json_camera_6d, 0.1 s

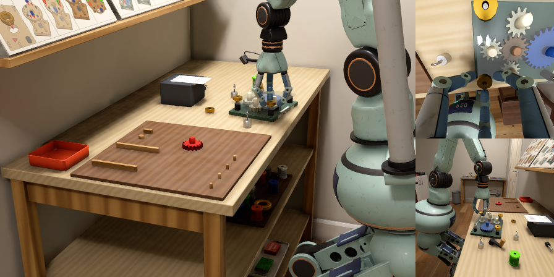R 187 -112 1667, 2 93 36, 87 -19 46, 38, tips 0 -27 147, 23 13 147, -23 13 147. Base. Camera 554, -1 -93 -36
{"arm": {"position": [0.187, -0.112, 1.667], "rotation": [-0.498, -0.304, 0.812, 0.867, -0.195, 0.459], "gripper": 0.038, "thumb": [0.000, -0.027, 0.147], "index": [0.023, 0.013, 0.147], "middle": [-0.023, 0.013, 0.147]}, "base": [0.000, 0.000, 0.000]}

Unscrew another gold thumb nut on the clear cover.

{"arm": {"position": [0.187, -0.112, 1.667], "rotation": [-0.019, -0.356, 0.934, 1.000, -0.025, 0.011], "gripper": 0.038, "thumb": [0.000, -0.026, 0.146], "index": [0.023, 0.013, 0.146], "middle": [-0.024, 0.013, 0.146]}, "base": [0.000, 0.000, 0.000]}
